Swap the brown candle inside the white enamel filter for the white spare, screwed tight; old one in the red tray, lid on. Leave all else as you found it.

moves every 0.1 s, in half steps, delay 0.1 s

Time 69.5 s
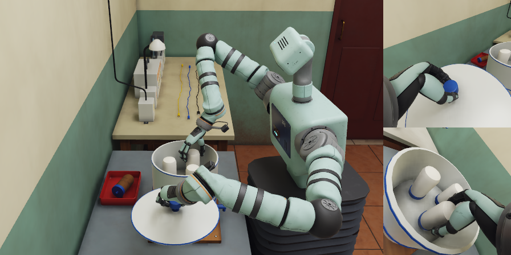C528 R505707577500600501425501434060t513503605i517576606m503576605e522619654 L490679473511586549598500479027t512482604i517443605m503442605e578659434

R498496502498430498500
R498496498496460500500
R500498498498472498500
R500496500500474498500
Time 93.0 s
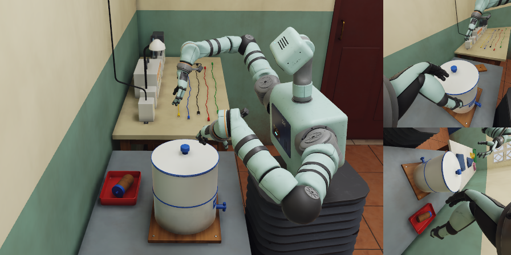C528 R486674639454588508508513401068t513499604i518580605m504580605e565633693 L521664528527586544584500446061t513498605i517424606m503424606e567653438

hold
hold
hold
hold
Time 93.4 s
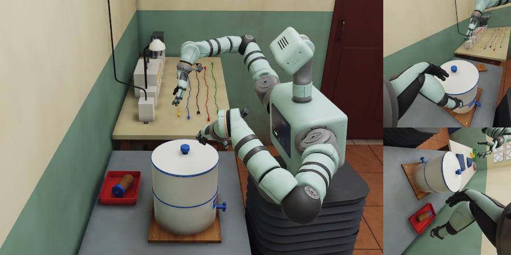C528 R486674639454588508508513401068t513499604i518580605m504580605e565633693 L521664528527586544584500446061t513498605i517424606m503424606e567653438

hold
hold
hold
hold
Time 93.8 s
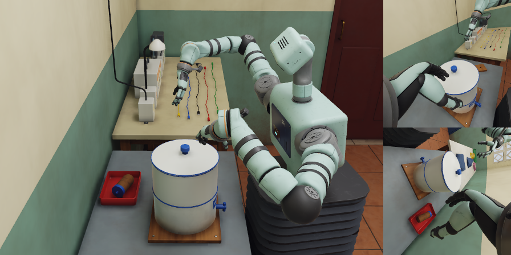C528 R486674639454588508508513401068t513499604i518580605m504580605e565633693 L521664528527586544584500446061t513498605i517424606m503424606e567653438

done
